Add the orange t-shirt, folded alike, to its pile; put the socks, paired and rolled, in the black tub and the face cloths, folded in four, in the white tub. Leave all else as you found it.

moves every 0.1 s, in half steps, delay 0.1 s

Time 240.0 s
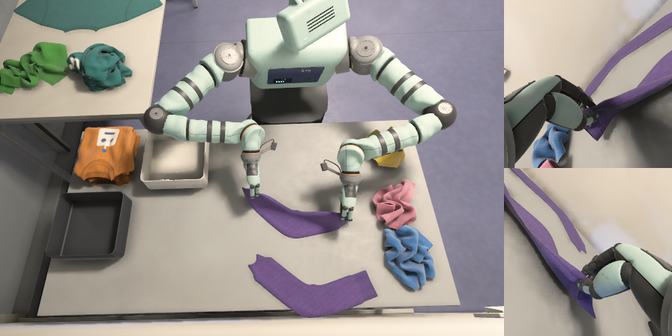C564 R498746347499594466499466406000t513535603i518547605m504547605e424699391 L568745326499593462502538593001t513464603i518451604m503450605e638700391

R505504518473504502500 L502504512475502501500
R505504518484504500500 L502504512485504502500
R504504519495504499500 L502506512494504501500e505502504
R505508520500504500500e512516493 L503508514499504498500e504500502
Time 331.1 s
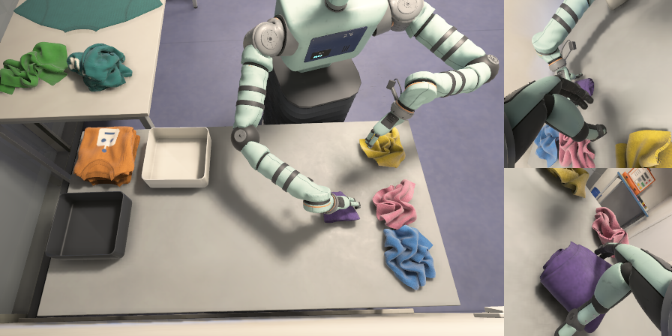C564 R565757335500600500599500513080t513473593i518606593m503607593e491710380 L595718381506600506574492566039t512486604i518435605m503435605e673690425

Rt500501501i500501500m501500500
Rt500504503i500499501m500498501
Rt500507504i500496502m500497501
Rt500499499i499500500m500499501
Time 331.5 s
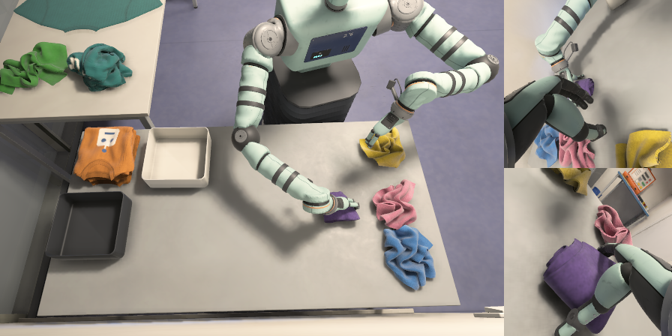C564 R565758335500600500599500513080t513476595i518603595m504605594e491710380 L595718381506600506574492566039t512486604i518435605m503435605e673690425

Rt500501501i500497502m500497503
Ri500499502m500497503
Rm500496503
Ri500501499m500501500
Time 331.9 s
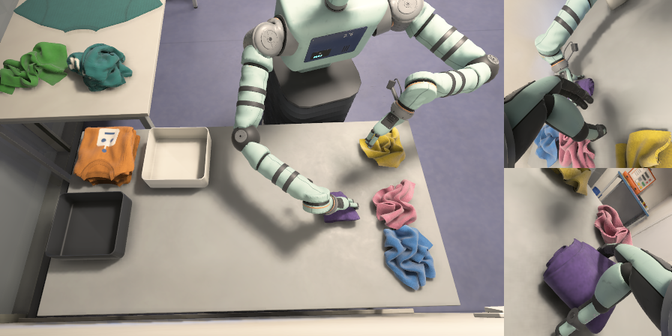C564 R565758335500600500599500513080t513478596i518601597m504602598e491710380 L595718381506600506574491566039t512486604i518435605m503435605e673690425

Rt500502501i500498501m500498501
Rt500499500i500499501m500499501
Rt500503502i500497502m500495503
Rt500503502i500496503m500496503
Rt500504502i500496503m500496503
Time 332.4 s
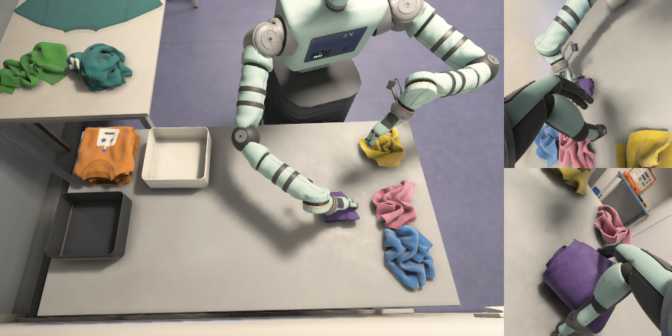C564 R565758335500600500599500513080t513480598i518599598m504599600e491710380 L595718381506600506574492566039t512486604i518435605m503435605e673690425

Rt500502501i500499501m500501500
Rt500499499i500498501m500499501
Rt500501500i500498501
Rt500503501i500494502m500497501
Rt500501501i500499500m500499500
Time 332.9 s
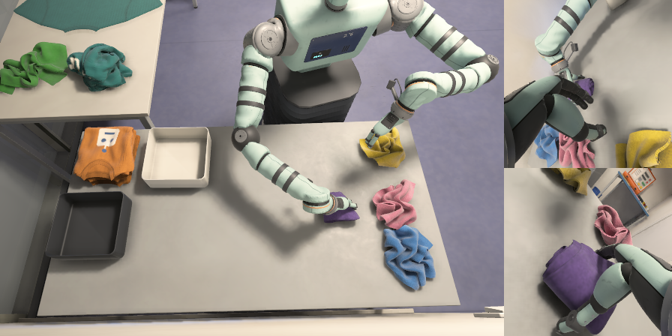C564 R565758335500600500599500513080t513482599i518596600m504597601e491710380 L595718381506600506574492566039t512486604i518435605m503435605e673690425

Rt500501501i500498501m500498501
Rt500498500i500502500
Rt500503502i500498502m500496503
Rt500504502i500497502
